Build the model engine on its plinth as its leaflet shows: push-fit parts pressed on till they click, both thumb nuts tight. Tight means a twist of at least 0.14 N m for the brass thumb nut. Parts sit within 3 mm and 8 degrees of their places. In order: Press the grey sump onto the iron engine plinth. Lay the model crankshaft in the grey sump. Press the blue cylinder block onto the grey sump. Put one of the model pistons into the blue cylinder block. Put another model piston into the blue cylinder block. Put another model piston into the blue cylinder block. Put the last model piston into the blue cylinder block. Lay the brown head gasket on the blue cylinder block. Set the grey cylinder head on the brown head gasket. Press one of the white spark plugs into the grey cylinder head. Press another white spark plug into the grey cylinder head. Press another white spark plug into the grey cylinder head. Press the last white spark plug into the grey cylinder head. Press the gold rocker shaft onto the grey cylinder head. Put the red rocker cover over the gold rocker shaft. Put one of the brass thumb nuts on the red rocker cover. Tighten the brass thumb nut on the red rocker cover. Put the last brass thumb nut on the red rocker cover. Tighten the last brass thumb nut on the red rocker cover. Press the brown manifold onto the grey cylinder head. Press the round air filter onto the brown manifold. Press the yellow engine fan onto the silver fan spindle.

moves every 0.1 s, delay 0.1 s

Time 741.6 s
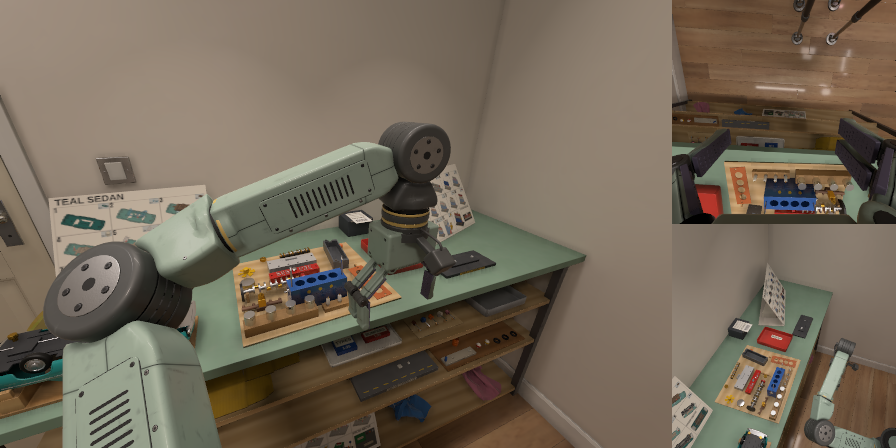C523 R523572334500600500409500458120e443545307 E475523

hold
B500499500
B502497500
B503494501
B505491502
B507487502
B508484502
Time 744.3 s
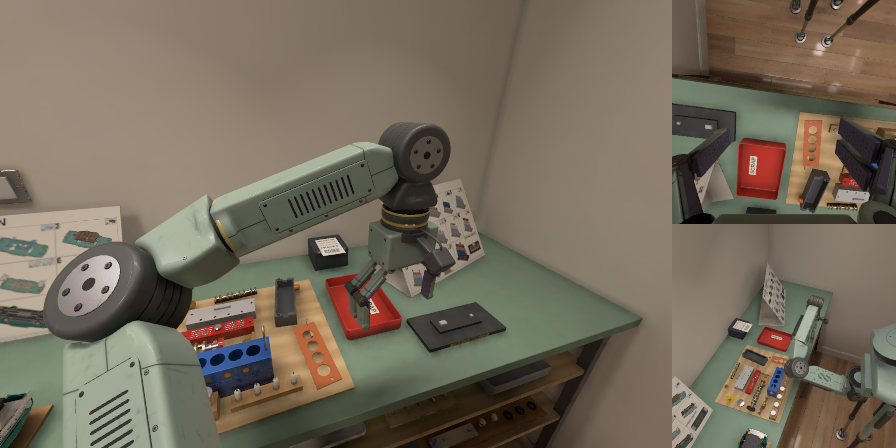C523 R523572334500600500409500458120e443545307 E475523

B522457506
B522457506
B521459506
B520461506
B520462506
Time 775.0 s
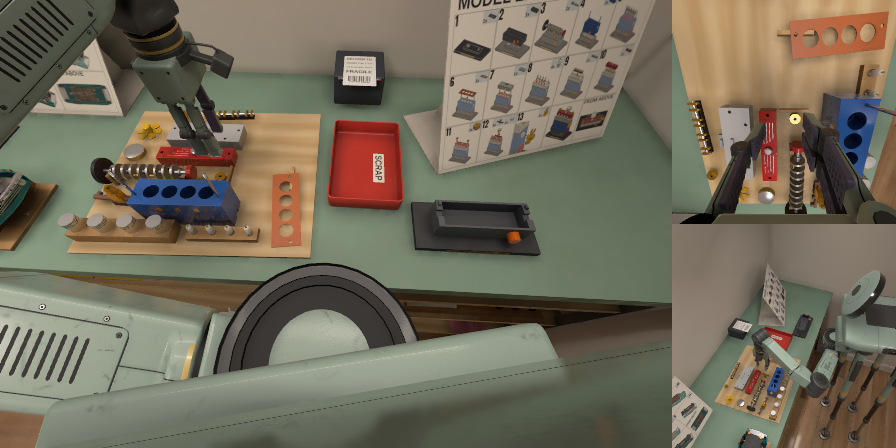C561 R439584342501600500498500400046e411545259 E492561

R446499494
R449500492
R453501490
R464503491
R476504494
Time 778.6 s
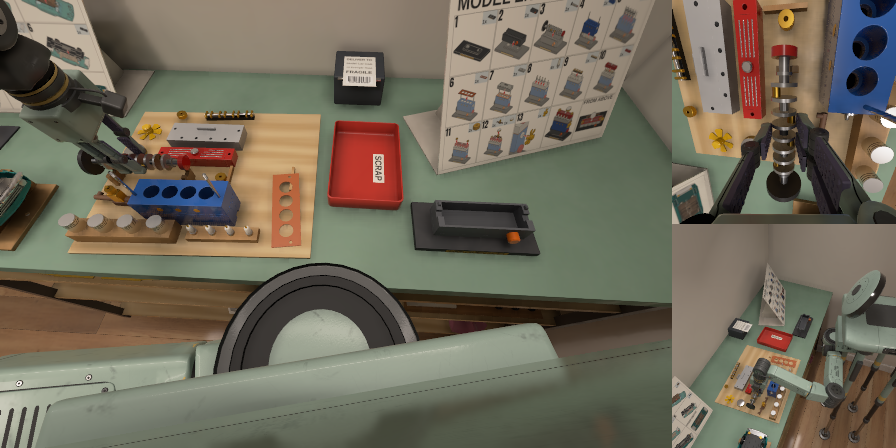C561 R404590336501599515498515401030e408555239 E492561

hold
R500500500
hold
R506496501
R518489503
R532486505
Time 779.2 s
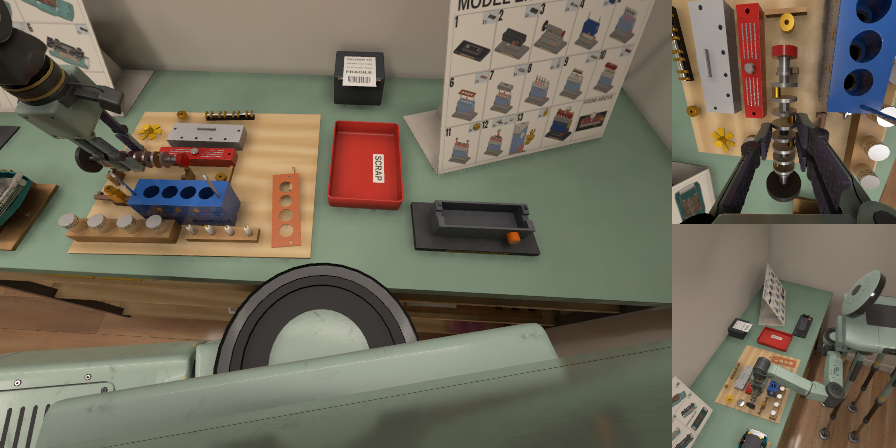C561 R405589336501599515499515401030e408554240 E492561

R544488506
R550491507
R554492508
R553495507
R555495507
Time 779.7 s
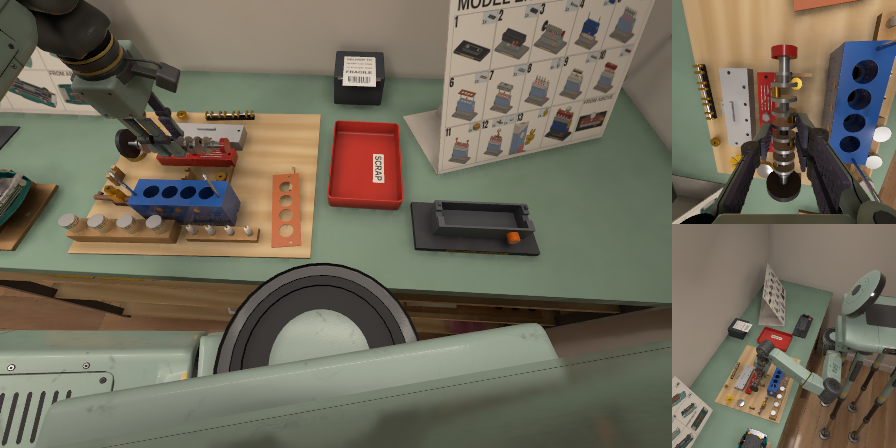C561 R428583339500599515499515401030e409548245 E492561

R554496506
R553497504498500500500e507481524
R553497503e509481527
R555497503498501499500
R555498501497501499500e508496539
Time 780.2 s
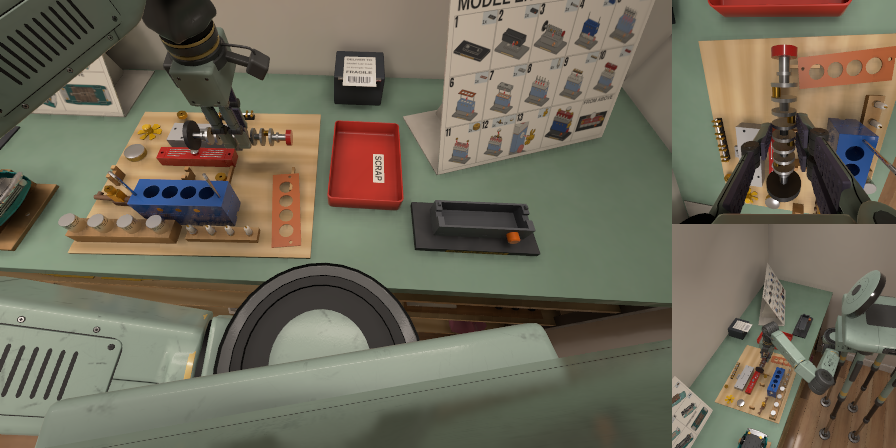C561 R458581342499599513499513401030e413539258 E492561

R555498500e510497542
R553498499497501500500e512498543
R552498497e515500544
R554499495497501499500
R554499493497500499500e522495541
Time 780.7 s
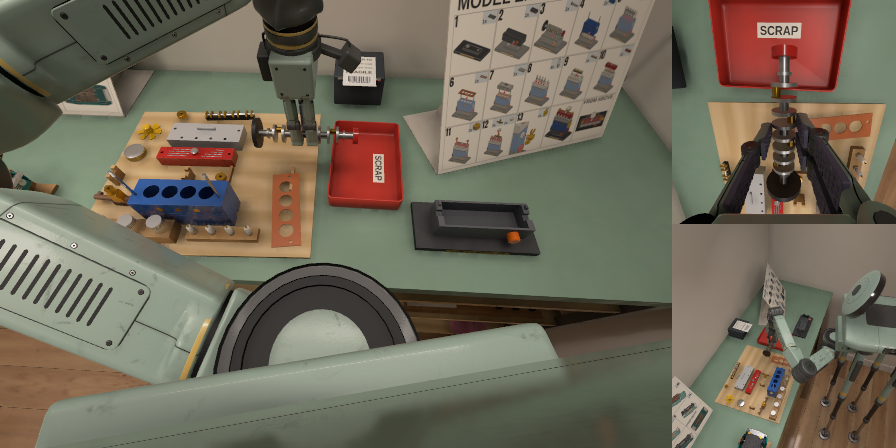C561 R488580342500600509497509400030e419536281 E492561

R554498491498500500500e525499544
R553499489498501500500e528497541
R552500487497501499500e530500540
R552500485497501499500e533498537
R551500482497501499500e535501536
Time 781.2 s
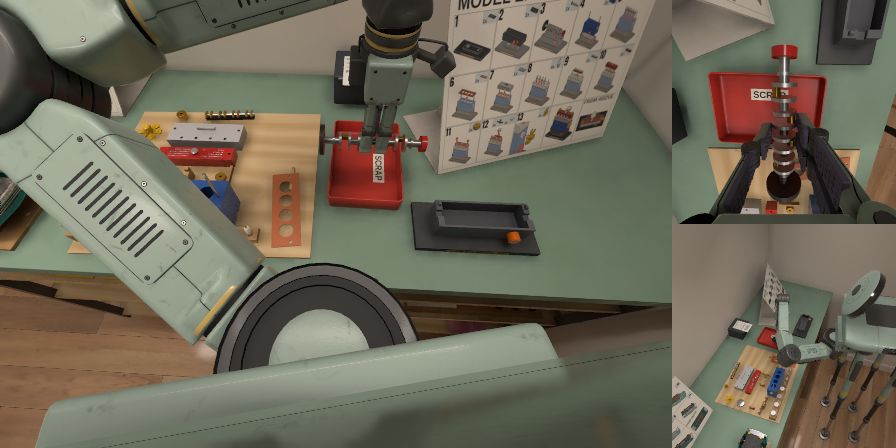C561 R517579337500600504496504400030e434534304 E492561

R550500479e537504535
R547501477499500499500e538500529
R546501474e541502528
R544501471e543503525
R542503468e545507524
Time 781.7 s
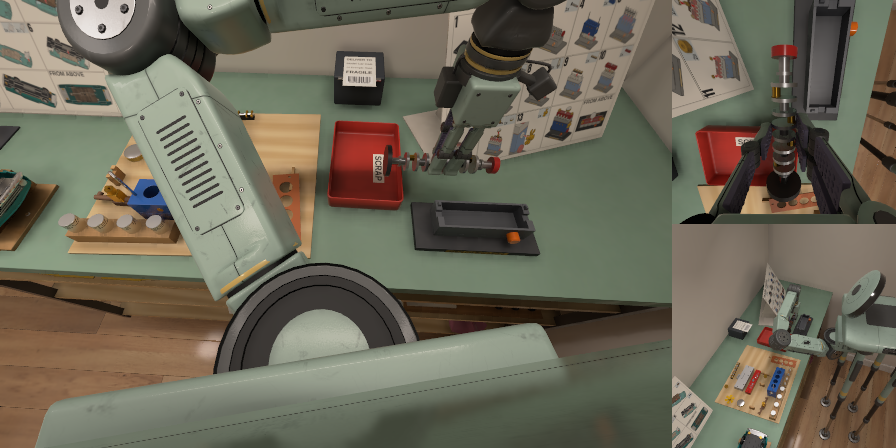C561 R544580325500600501496501400030e455534322 E492561

R537505468e542504518
R528507472
R517511480
R508516490e509508507
R501516498499500500500e504518510
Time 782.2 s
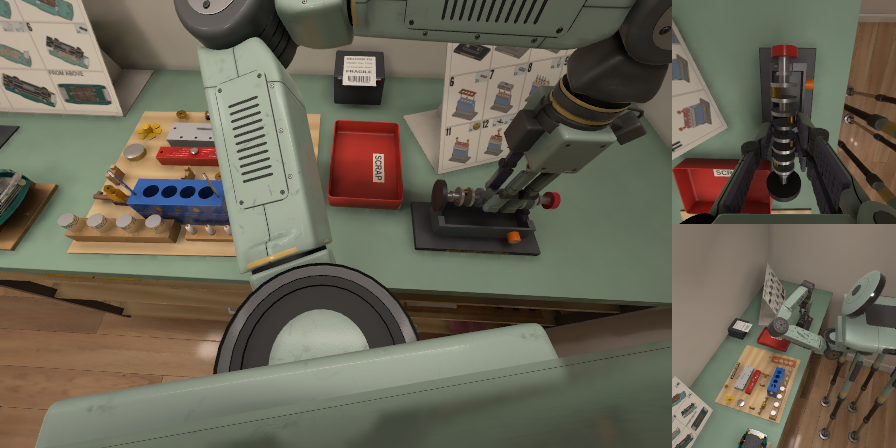C561 R562582310500600501496501400030e475534330 E492561

R500512501e503519509
R500507500e502512505
R499504500
R499502500
hold
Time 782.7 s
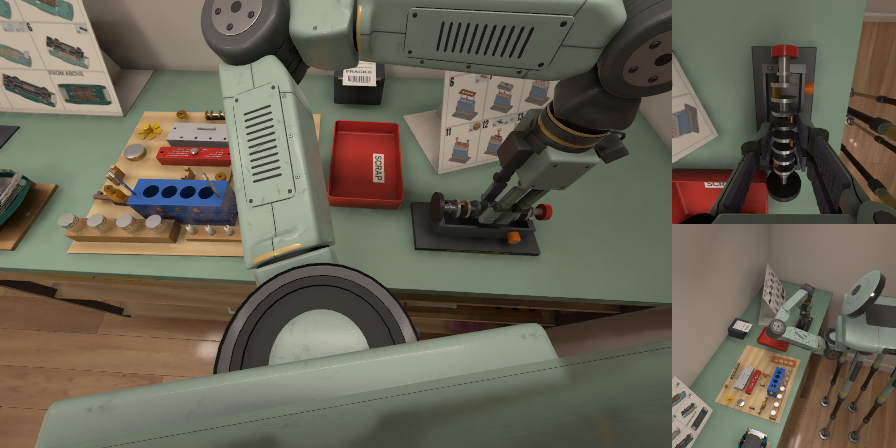C561 R562589309500600500496500400030e476541333 E492561

R500501500
hold
hold
hold
R500487501
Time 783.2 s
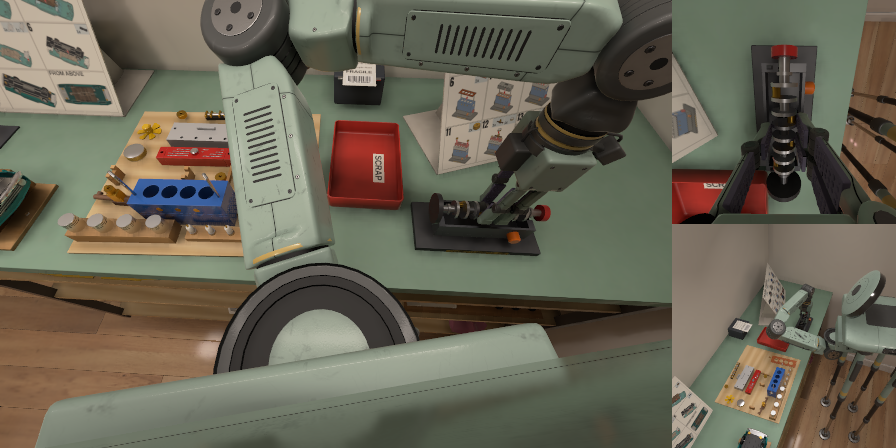C561 R562590309500600500496500400030e476541333 E492561

R502477500
R511481499
R520491499
R525497499
R525502499
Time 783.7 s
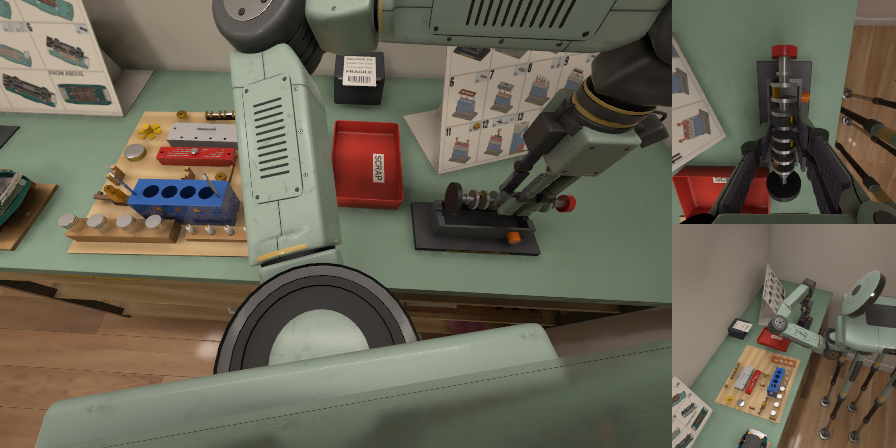C561 R568582309500600500496500400030e481537333 E492561

R515510499
R504516499
R500514500
R500509500
R500506500
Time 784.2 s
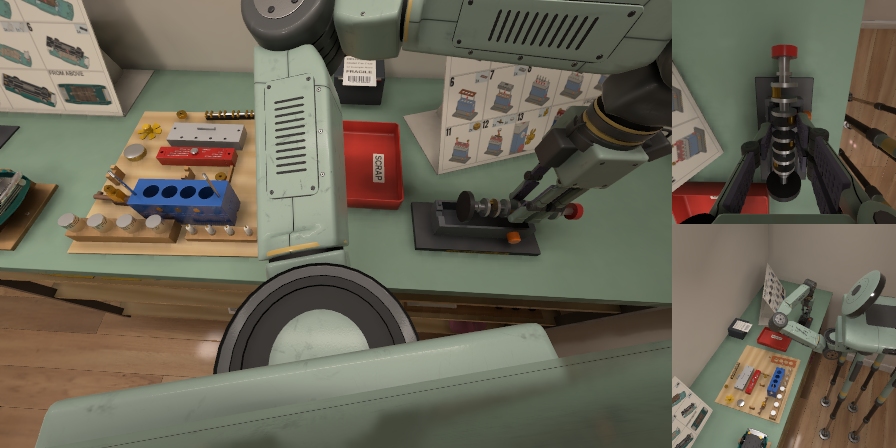C561 R574588308500600500496500400030e488538334 E492561

R500504500
hold
hold
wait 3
R500489500
R498479500
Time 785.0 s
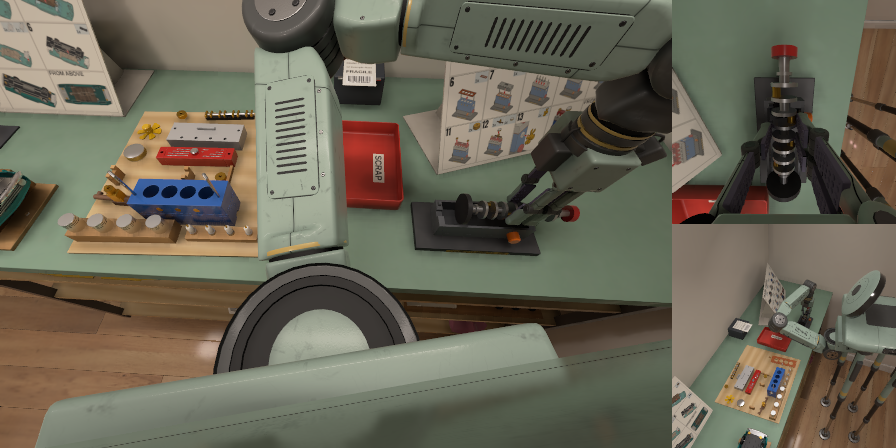C561 R574589308500600500496500400030e488538334 E492561

R488481500
R477490500
R474497501
R477502502
R487510502
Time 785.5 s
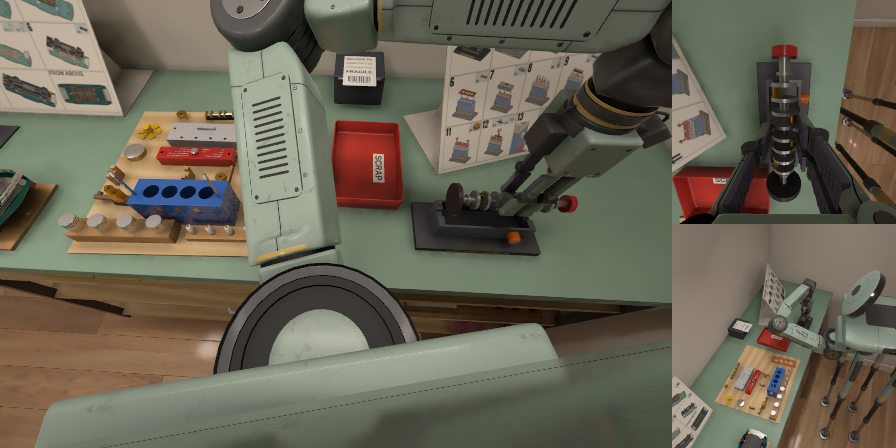C561 R566582309501600500496500400030e480536332 E492561

R496516501e496510504
R500514500e500509504
R500509500
R500506499
R500504500
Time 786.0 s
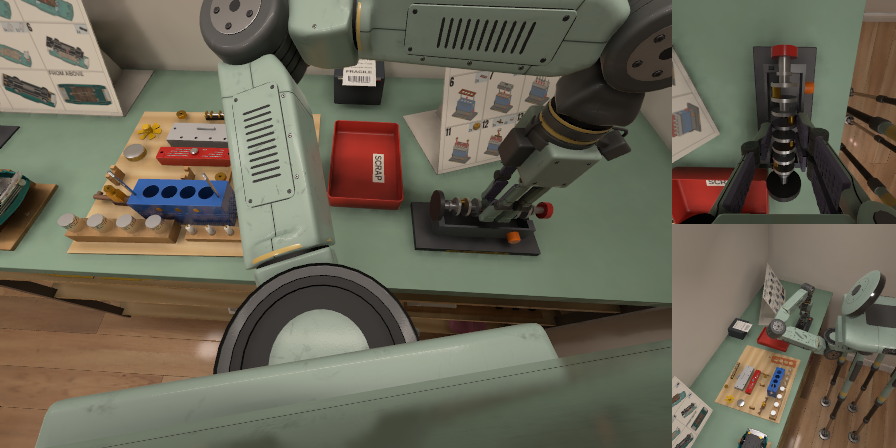C561 R562588309500600500496500400030e476540333 E492561

hold
hold
R500500500
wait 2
R500488500
R502478500
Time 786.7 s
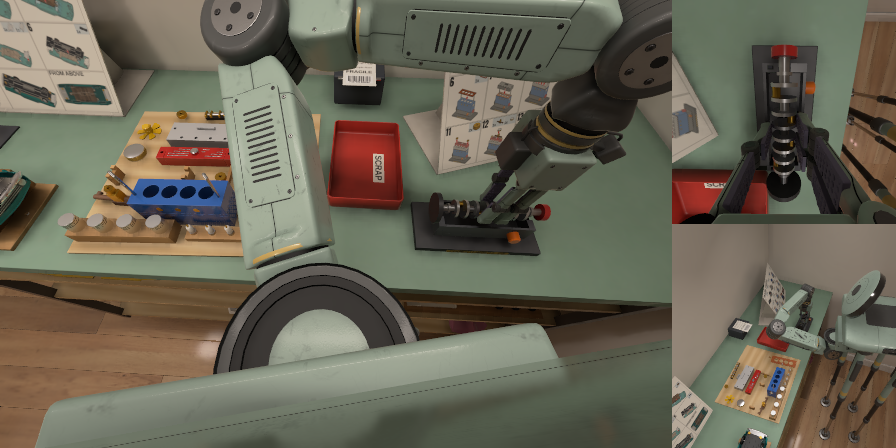C561 R562589309500600500496500400030e476541333 E492561

R512481499
R522490500
R526497499
R523502498
R513509498
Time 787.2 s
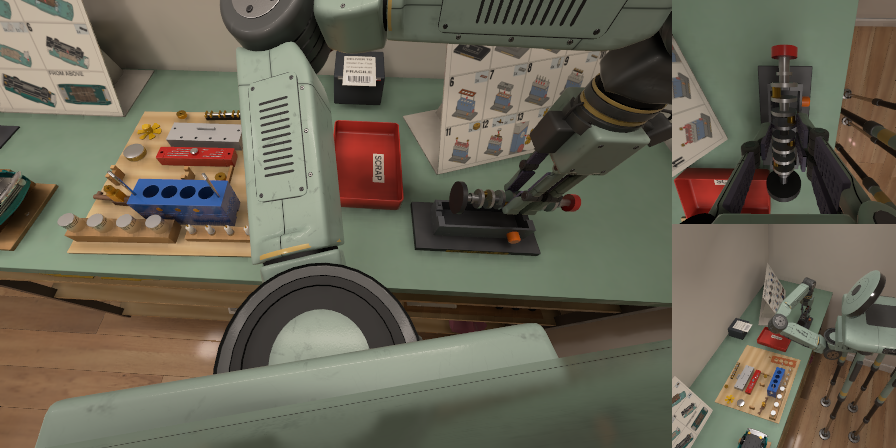C561 R570582309500600500496500400030e485536333 E492561

R504515499
R500515500
R500511500
R500507500
R500505500
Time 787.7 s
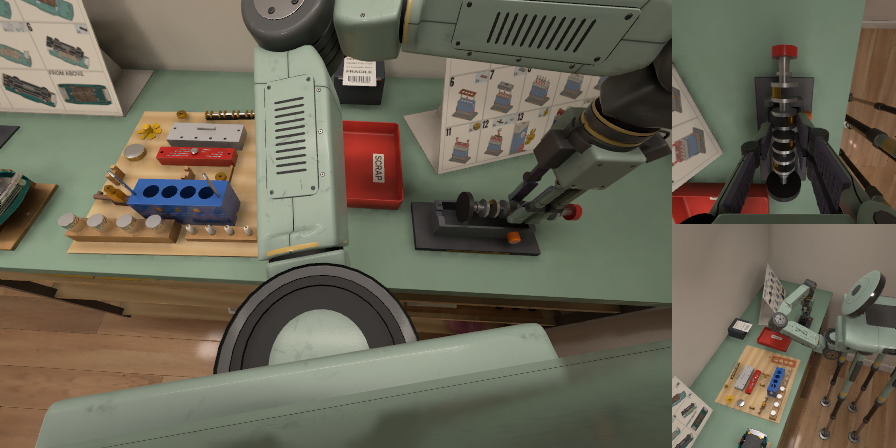C561 R574588308500600500496500400030e488538334 E492561

R500506500
R500507500
R500509500
R500511500
R500512500
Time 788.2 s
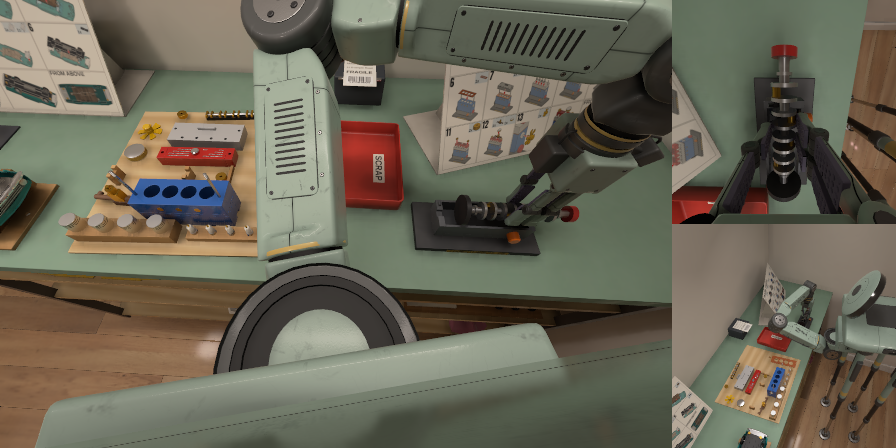C561 R574590309502600500495500400030e487539335 E492561

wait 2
R500507500
R500503500
R500500500
R500497500500500501500
R500496500
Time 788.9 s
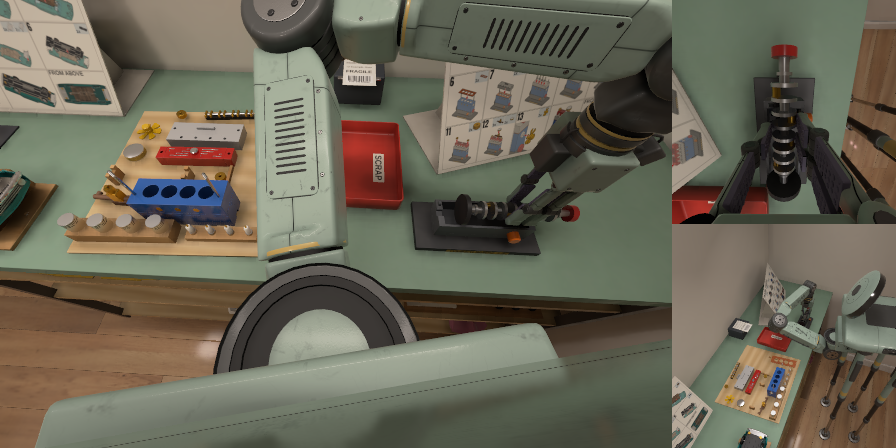C561 R574589308500600500496500400030e487538334 E492561

hold
hold
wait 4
R500489500
R498479500
R488482501
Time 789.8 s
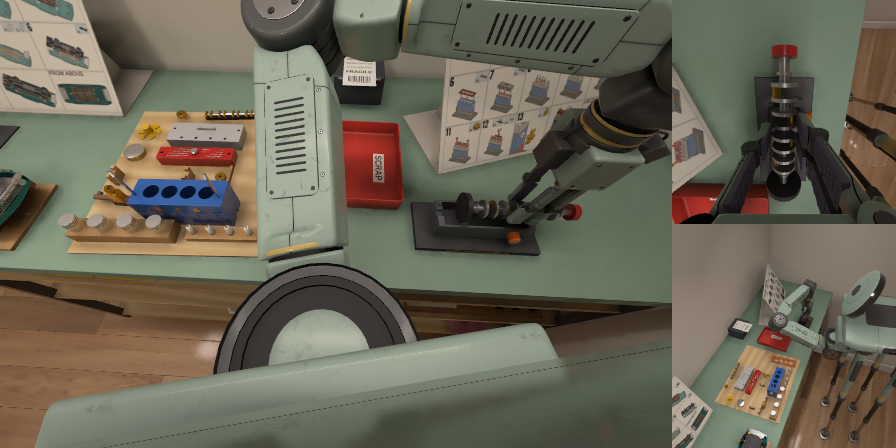C561 R574588308500600500496500400030e488537334 E492561

R477492502
R474498502
R477502500
R486510500
R496515500
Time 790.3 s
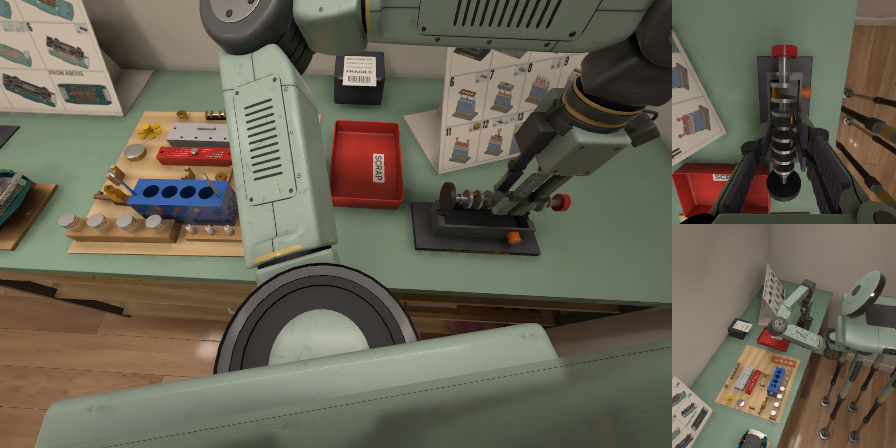C561 R563582309501600500496500400030e477537332 E492561

R500515500e501509504
R500511500
R500507500
R500506500
R500506500
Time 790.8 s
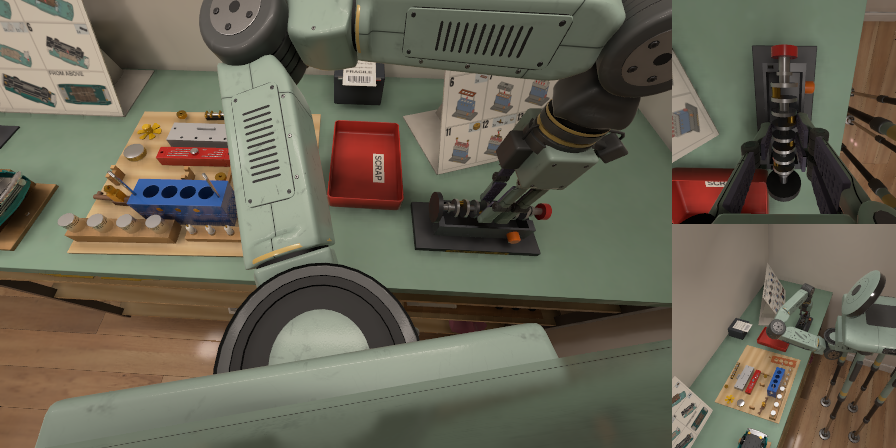C561 R562589309500600500496500400030e476541333 E492561

R500506500
R500506500
R500506500
hold
hold
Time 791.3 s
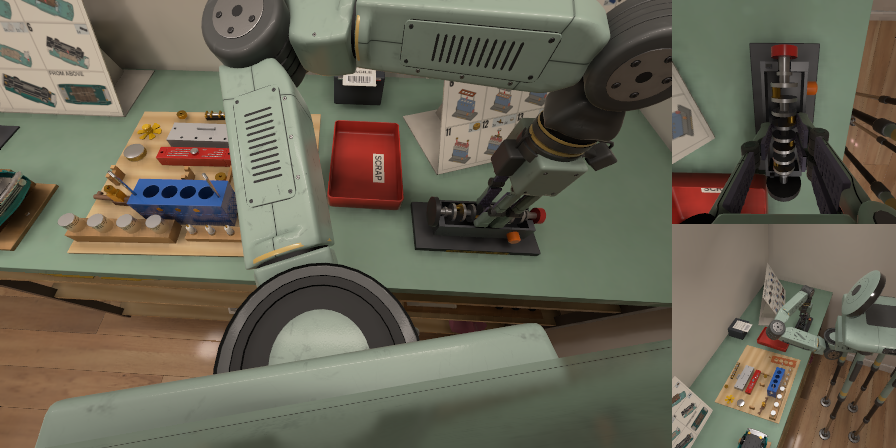C561 R562593309500600500496500400030e476542334 E492561

hold
R500500500500500500514
hold
hold
hold
hold
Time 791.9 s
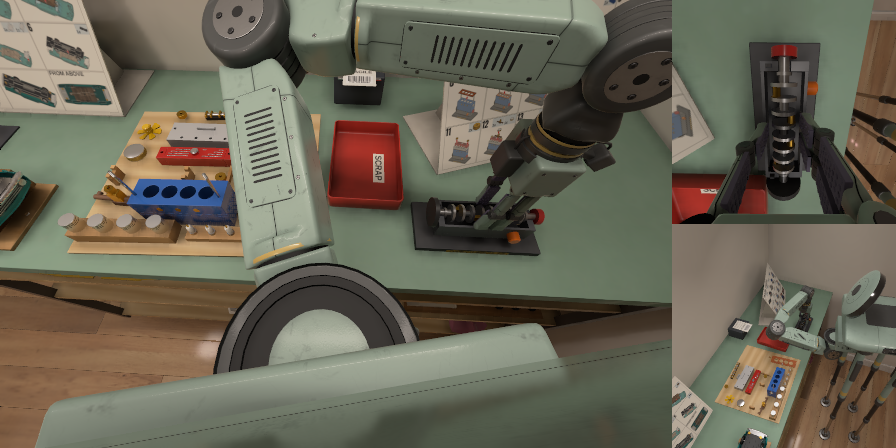C561 R562593309500600500496500400043e476542334 E492561

hold
hold
hold
R500488500
R499477500500500500528
R492478500
